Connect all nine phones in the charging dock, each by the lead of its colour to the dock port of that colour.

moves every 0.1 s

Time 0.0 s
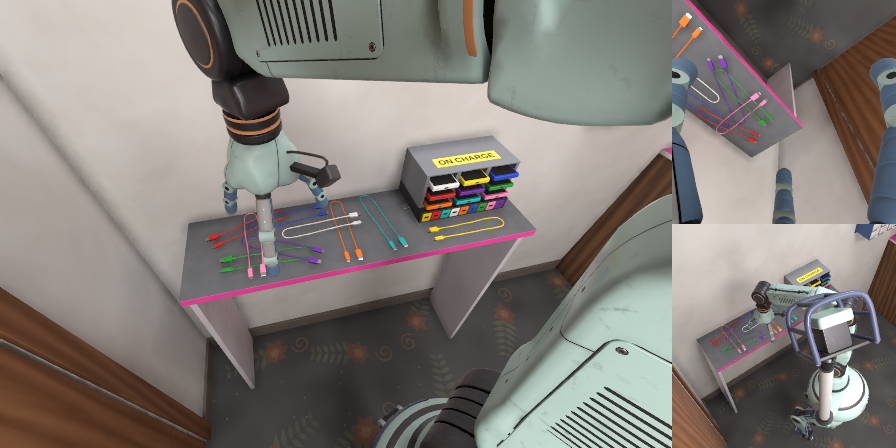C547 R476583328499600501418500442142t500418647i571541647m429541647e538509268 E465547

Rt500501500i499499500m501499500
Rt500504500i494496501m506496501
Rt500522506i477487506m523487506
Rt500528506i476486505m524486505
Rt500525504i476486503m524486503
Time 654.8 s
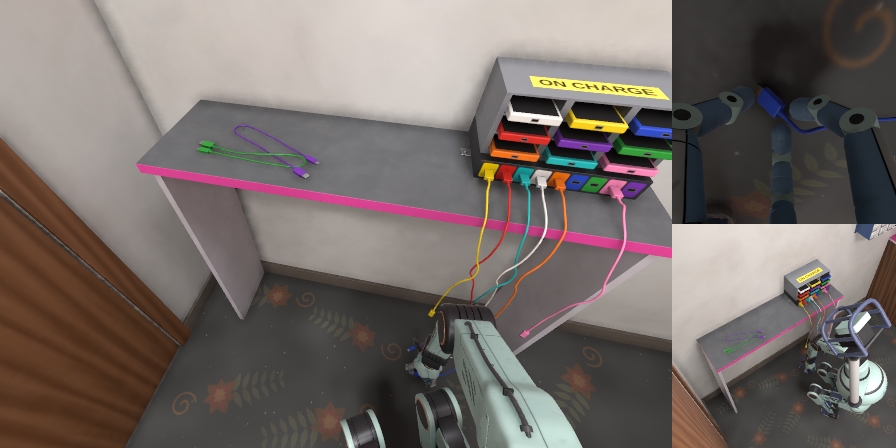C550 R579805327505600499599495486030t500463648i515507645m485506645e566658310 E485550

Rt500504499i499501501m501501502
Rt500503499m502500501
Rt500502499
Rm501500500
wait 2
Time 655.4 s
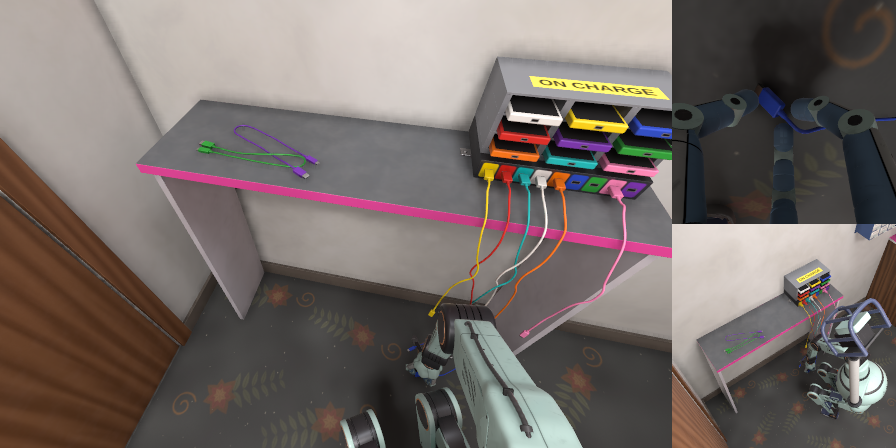C550 R579805327505600499599495486027t500467647i514508646m487507647e566658310 E485550

R500503500500499501500
R501507500501498503500
R502508500501498504500
R502507501501498503500
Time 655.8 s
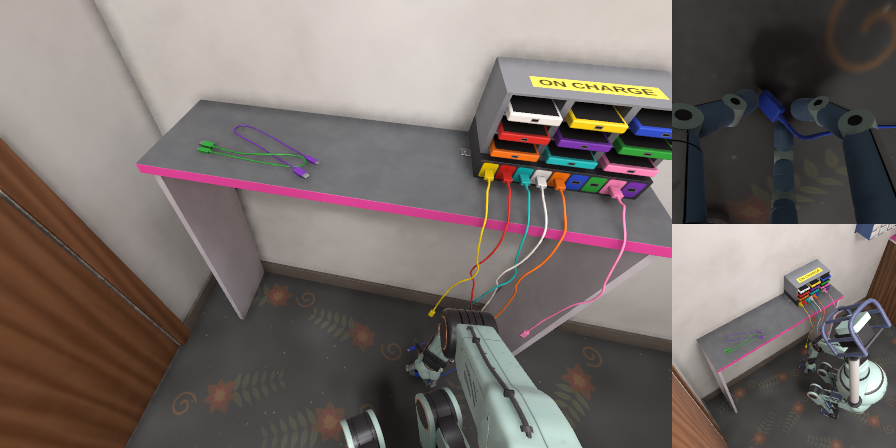C550 R579807328501600500599499488027t500467647i514508646m487508647e568661308 E485550

R502506500
R502504500
R502503500
R502503499
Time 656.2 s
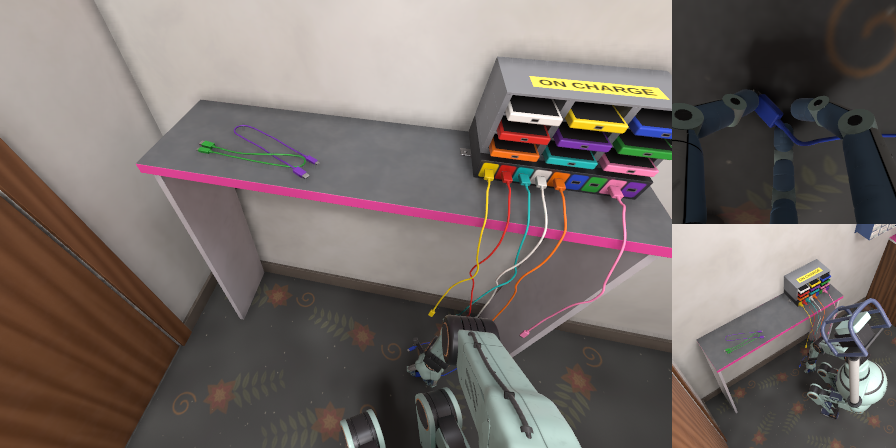C550 R580809328500600500599500489026t500468647i514508646m487508647e569663306 E485550

Rt500501500
hold
Rt500502500
hold
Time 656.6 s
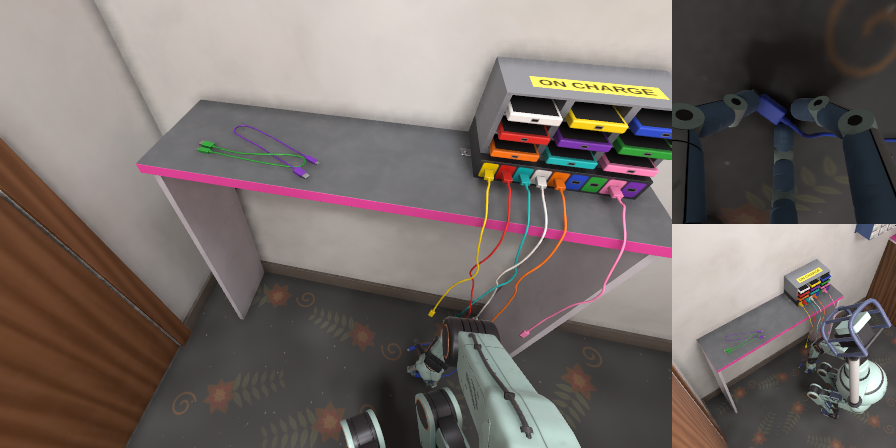C550 R580809327500600500599500489026t500468646i514508646m487508647e569664305 E485550

hold
hold
Rt500499500
R500501500
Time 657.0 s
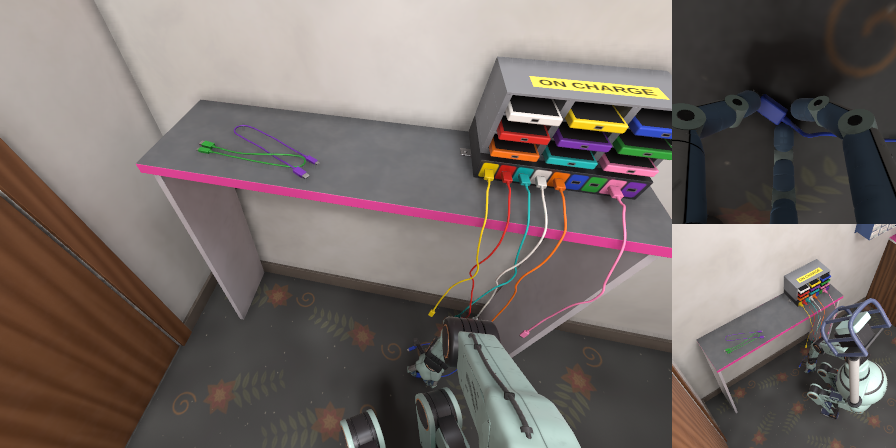C550 R580809327500600500599500489025t500469646i514508646m487508647e569664305 E485550

R501502500t500498500
R501502500t500498500
R501502500
R501502500
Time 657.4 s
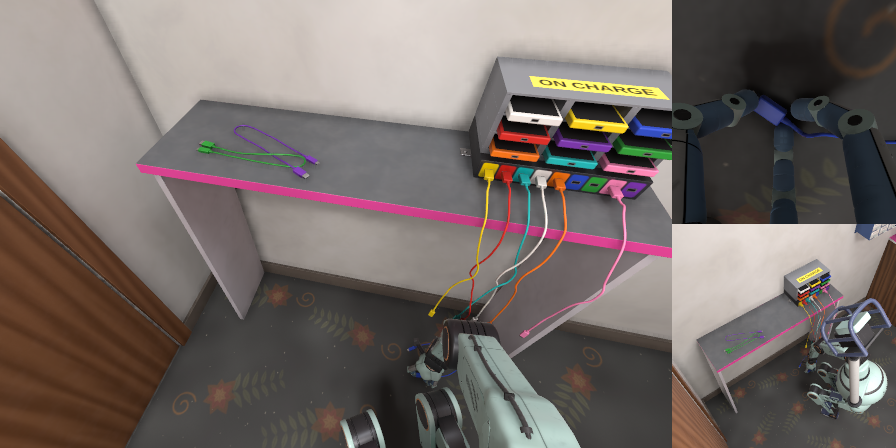C550 R581810328500600500599500489027t500467646i514508646m487508647e569665304 E485550

Rt500501501
Rt500502501
Rt500503501
Rt500504500
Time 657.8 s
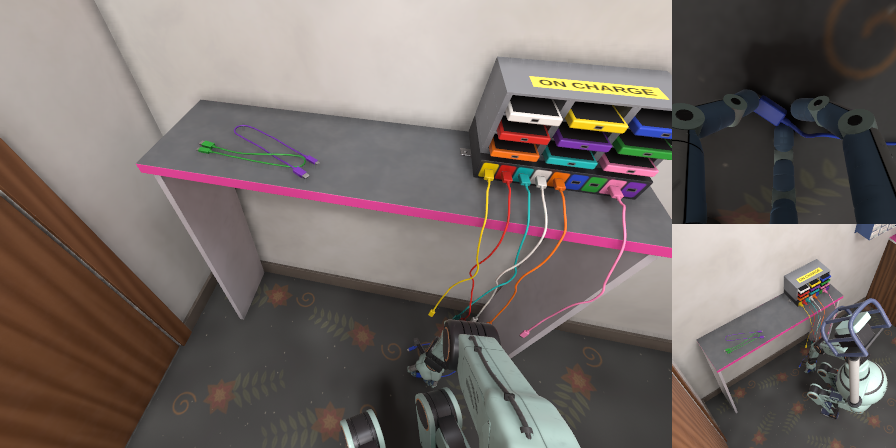C550 R581810328500600500599500489026t500468647i514508646m487508647e569665304 E485550

Rt500504500
Rt500504499
R501500499t500503499
Rt500503498
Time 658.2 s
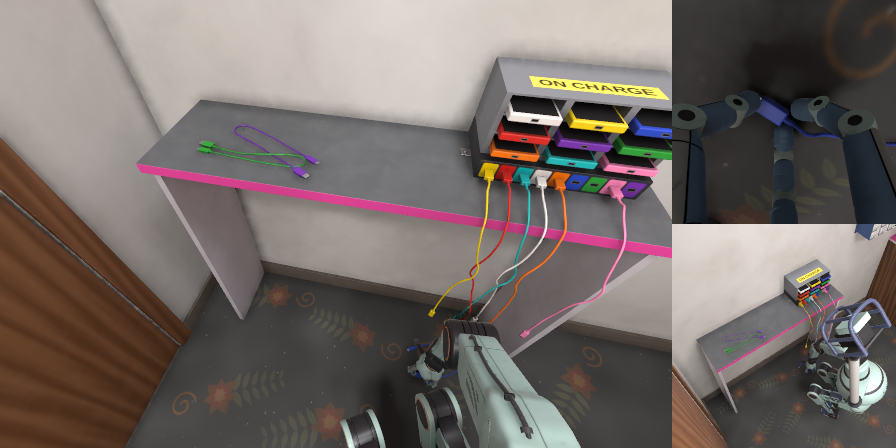C550 R581810328500600500599500489025t500470647i514508646m487508647e569665304 E485550

Rt500501498
Rt500500499
Rt500498500
Rt500497501
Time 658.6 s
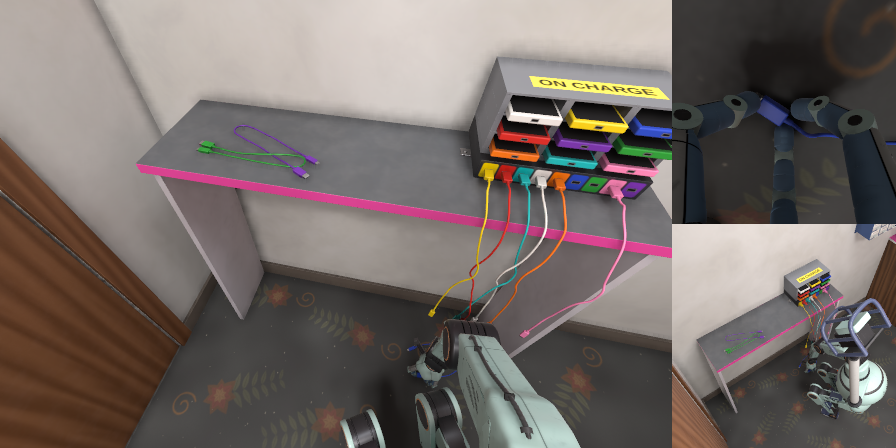C550 R581810328500600500599500489026t500469645i514508646m487508647e569665304 E485550

R500501500t500497502
Rt500497503
Rt500499503
R500501499t500500502
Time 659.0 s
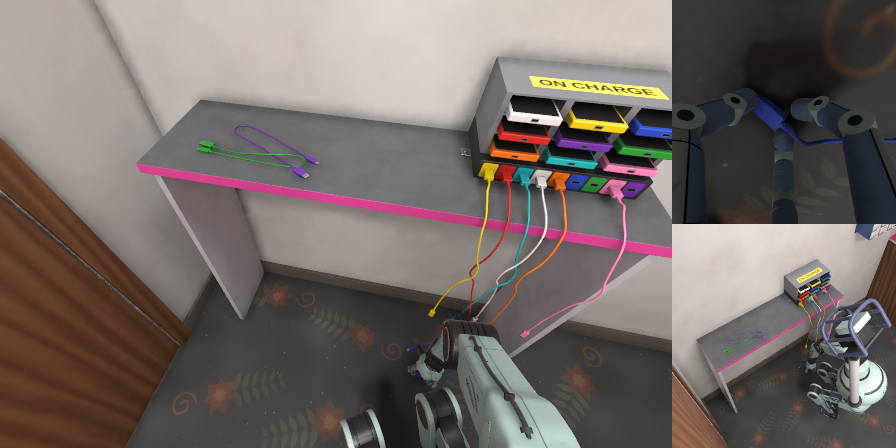C550 R581810328500600500599500489027t500466648i514508646m487508647e569665304 E485550

R500500500t500502500
Rt500504498
Rt500505496
Rt500505495
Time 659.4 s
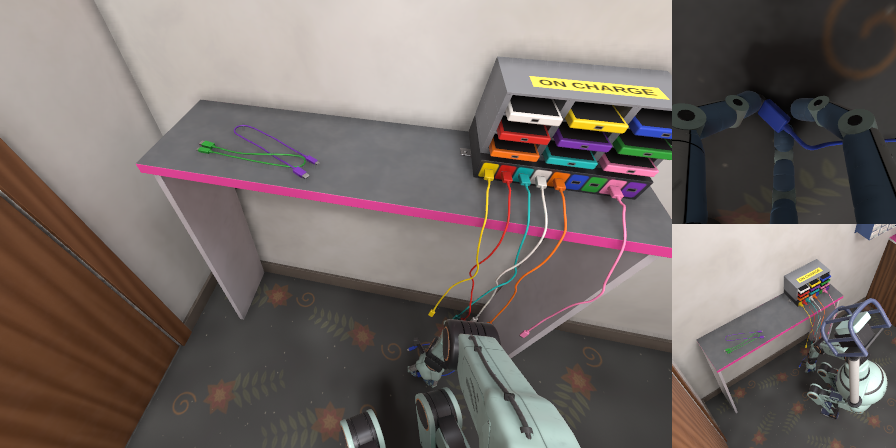C550 R581810328500600500599500489024t500471645i514508646m487508647e569665304 E485550

Rt500502497
Rt500497501
Rt500496503
R500501500
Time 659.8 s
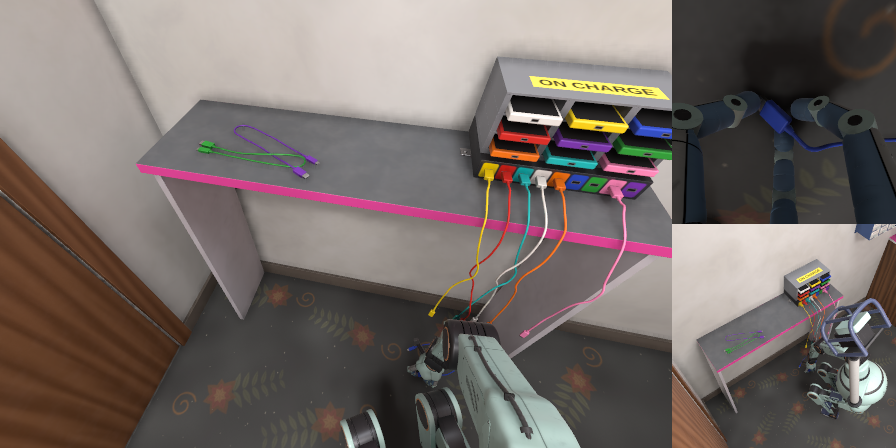C550 R581810328500600500599500489026t500469646i514508646m487508647e569665304 E485550

hold
R500501500
hold
hold
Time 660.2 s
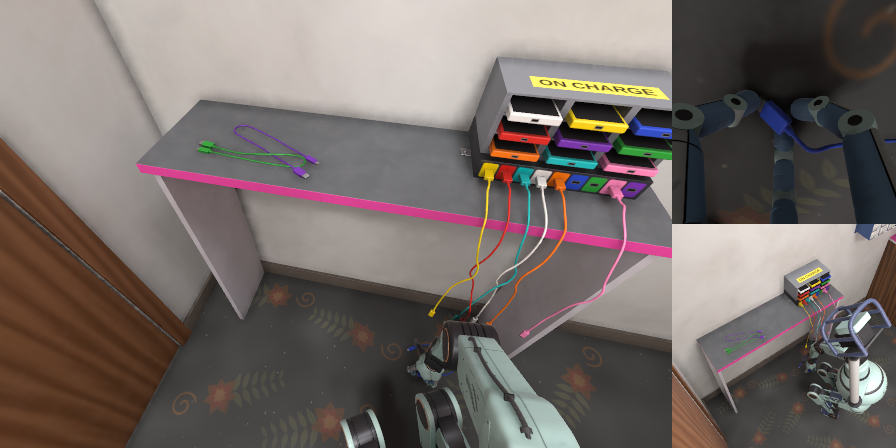C550 R581810328500600500599500489026t500468646i514508646m487508647e569665304 E485550

R501498500500498500500
R502495500500497500500
R503495500
R503496501500499501500
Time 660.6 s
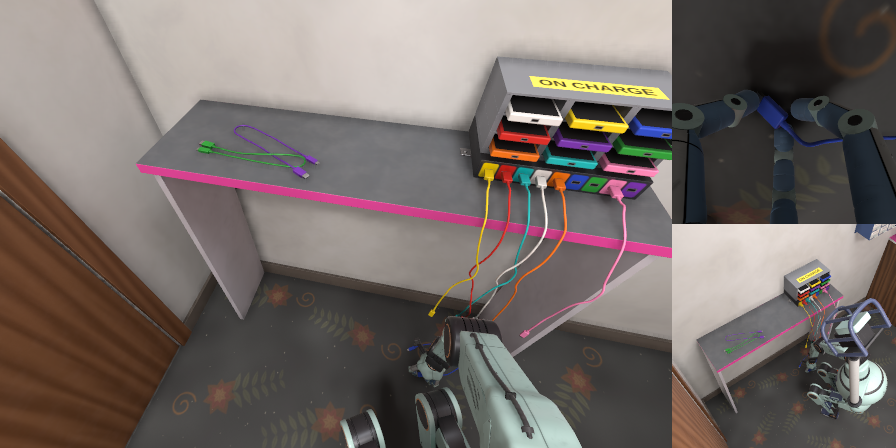C550 R582809328500600500600500492026t500468646i514508646m487508647e569664305 E485550

R503499500
R503501500500500500500
R503502499
R502502500
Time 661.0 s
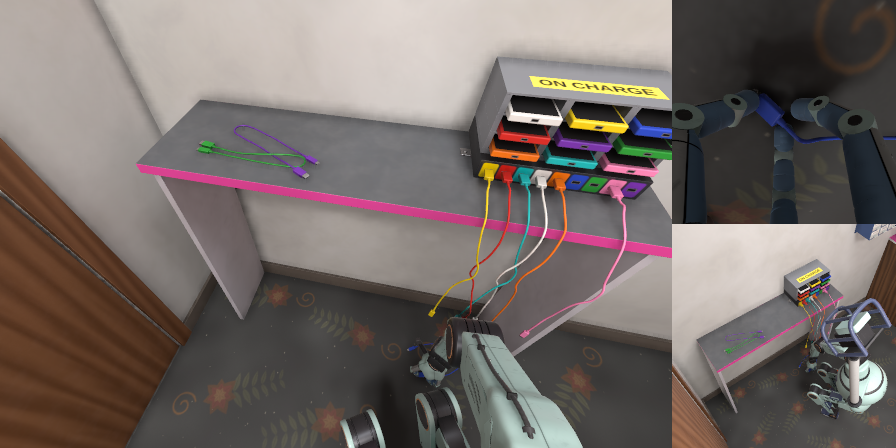C550 R583809328500600500600500492026t500468646i514508646m487508647e571664305 E485550

R501502500
R501503500
R501503500
R501502499
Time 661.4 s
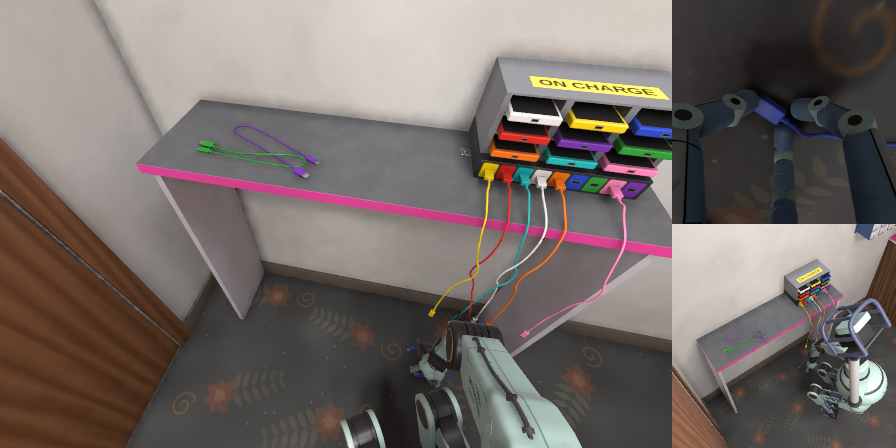C550 R583810328500600500600500492026t500467646i514508646m487508647e571665303 E485550

Rt500502500
hold
Rt500504500
Rt500504500
Rt500503500i492495499m510495497
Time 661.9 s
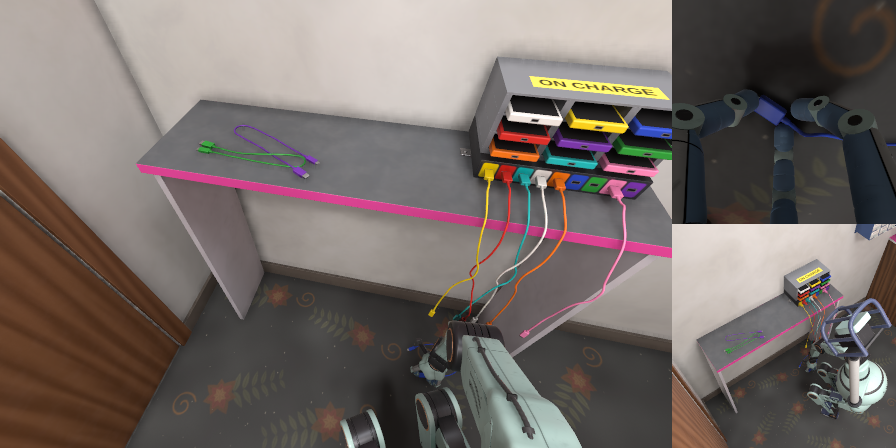C550 R583810328499600500600501492026t500468647i514508646m487508647e571665303 E485550

Ri488494496m511494496
hold
Rt500503499i489494494m512491493
R500502499t500504498i485491491m516489491
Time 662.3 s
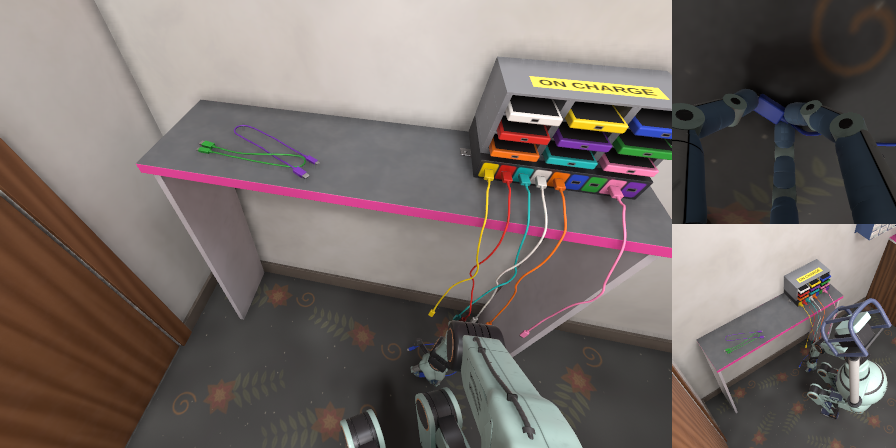C550 R584810328499600500600501492018t500467647i507504645m493505645e571665303 E485550

Rt500505498i482490489m516488490
Rt500507498i482490487m517488488
Rt500510498i481490485m518488486
Rt500512497i481490485m519489485
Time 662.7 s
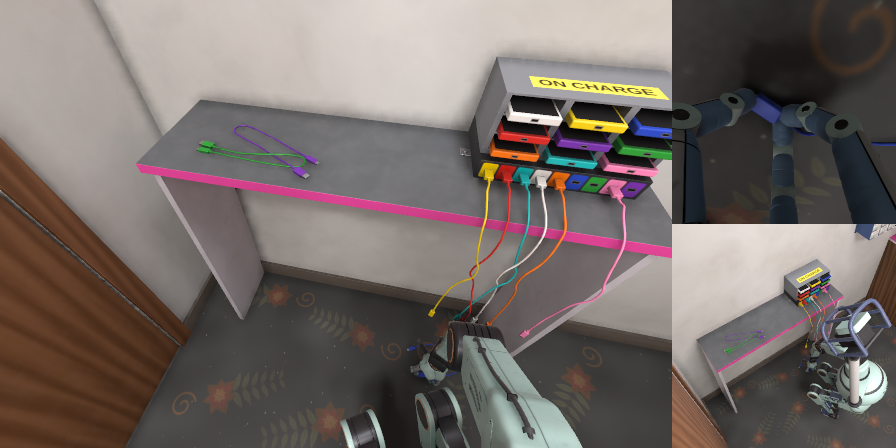C550 R584810328499600500600501492014t500466647i505502644m494502645e571665303 E485550

hold
Rt500504500i497500499m506499497
Rt500507500m509499495
Rt500509499m512498493
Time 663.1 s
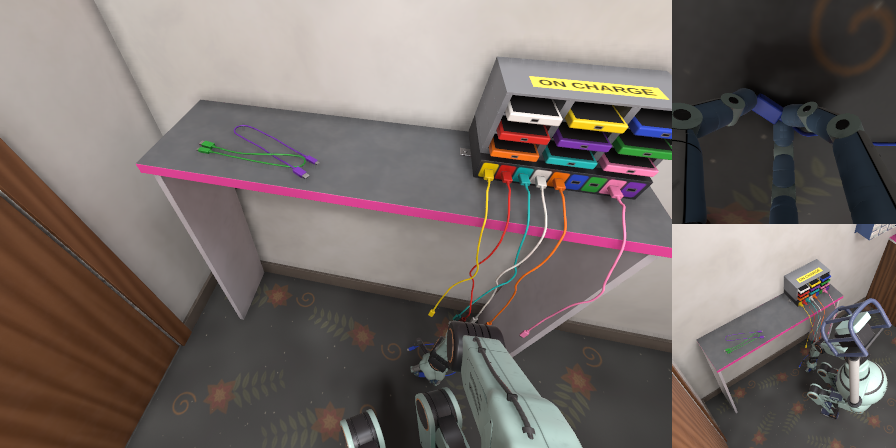C550 R584810328499600500600501492015t500466647i505504645m494504645e571665303 E485550

Rt500510498i494496496m514496491
R500499499t500511497i491493493m515493490
R500497499t500512496i488491491m514492490
R499496499i487490490m514491490
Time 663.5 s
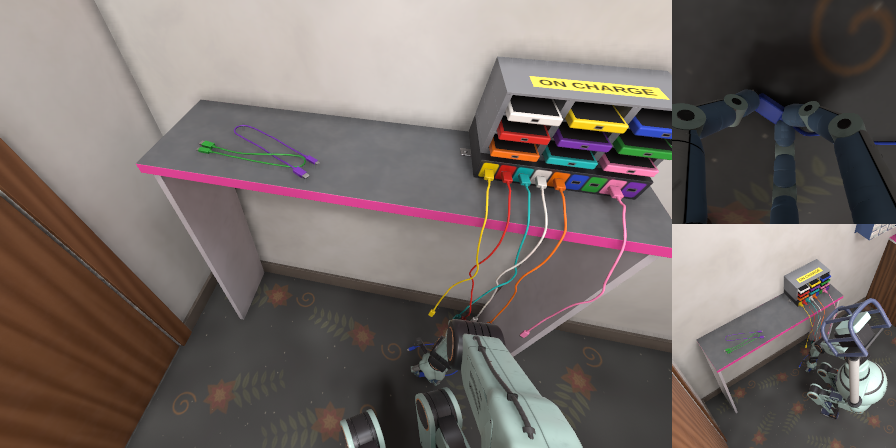C550 R584809328499600500600501492012t500470646i506503644m495503644e571664304 E485550

R498495499t500509496i492495496m514492490
R498495500t500503498i495499498m507497496
R498496500t500501499i496500499m504499498
Rt500498500i494500498m506499497
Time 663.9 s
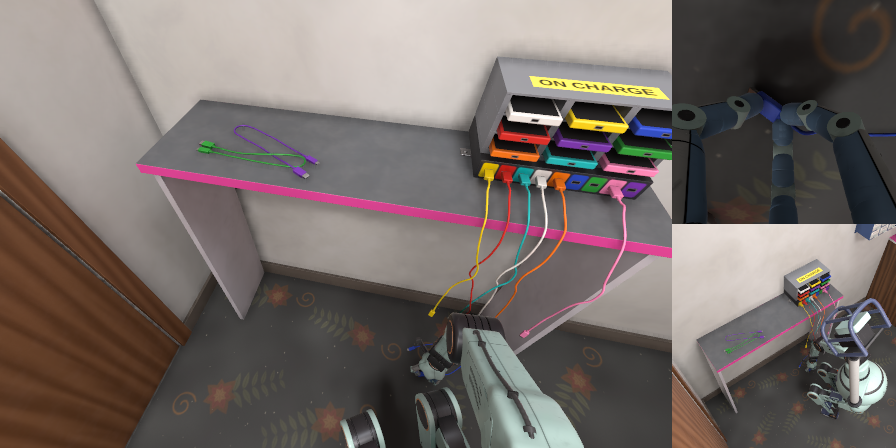C550 R583807328500600500600500492011t500472645i506502644m495502644e571662306 E485550

R499499500t500495501i491499496m508498495
R500499500t500492502i488499494m511498494
Rt500492502i492499496m508499495
Rt500495502i495500498m505499497
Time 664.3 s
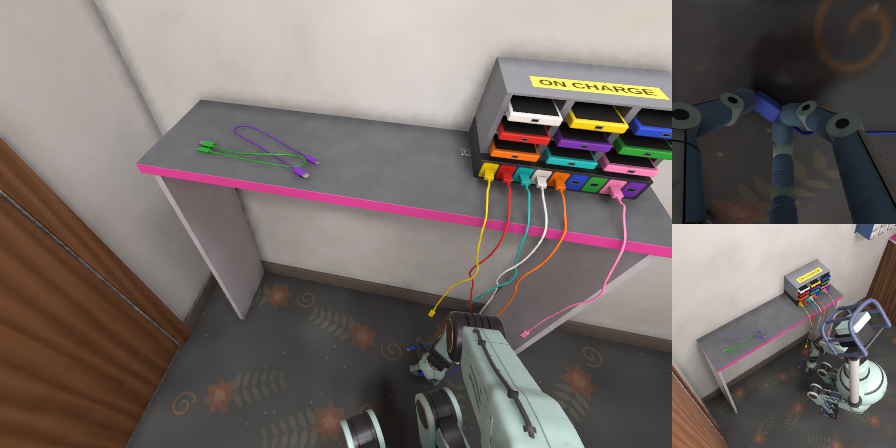C550 R583807328500600500600500492015t500464647i506502644m495502644e571661307 E485550

Rt500501501i496500498m504499498
R499499500t500504500m504500499
R498497500i494500497m507499497
Rt500507498i491499496m509498495
